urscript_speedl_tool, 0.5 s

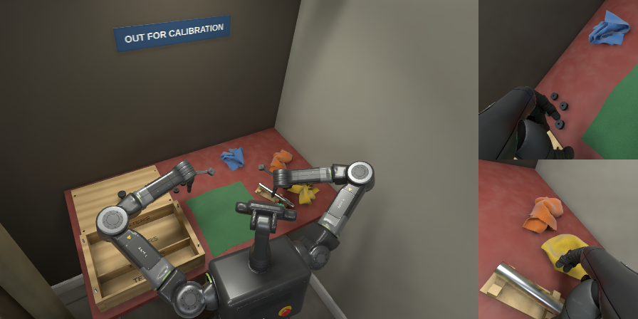R 280 1108 959, -9 99 6, 54 0 84, 83, tips 15 0 124, 24 97 126, 6 98 125, -10 40 66, -21 39 60. L -131 1033 888, 0 100 0, 15 0 -99, 27, tips 15 -18 124, 15 -76 125, 6 -44 74, -10 -40 66, -22 -39 60. Base. Camera 2026, 6 69 72, 100 -9 0

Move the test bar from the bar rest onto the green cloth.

speedl(in_tool([-0.001, 0.001, 0.018, 0.00, 0.00, 0.00]), a=5) # right
rq_move(142) # right
set_thumb([0.000, 0.028, 0.000]) # right
set_index([0.000, -0.036, 0.000]) # right
set_middle([0.000, -0.038, 0.000]) # right
set_ring([0.000, 0.000, 0.000]) # right
set_little([0.000, 0.000, 0.000]) # right
speedl(in_tool([0.000, 0.000, 0.000, 0.00, 0.00, 0.00]), a=5) # left
rq_move(183) # left
set_thumb([0.000, 0.000, 0.000]) # left
set_index([0.000, 0.000, 0.000]) # left
set_middle([0.000, 0.000, 0.000]) # left
set_ring([0.000, 0.000, 0.000]) # left
set_little([0.000, 0.000, 0.000]) # left
set_base([0.000, 0.000, 0.000])
